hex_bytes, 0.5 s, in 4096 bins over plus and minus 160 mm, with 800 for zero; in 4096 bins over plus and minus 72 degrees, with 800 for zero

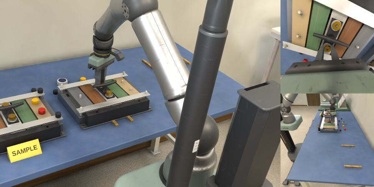R -78 732 1259, -1 100 1, -52 1 -85, 22. Base. Camera 1592, 6 52 85, 99 -11 0

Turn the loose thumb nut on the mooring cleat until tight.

7FE8038057FC7FF76BAA9800800800
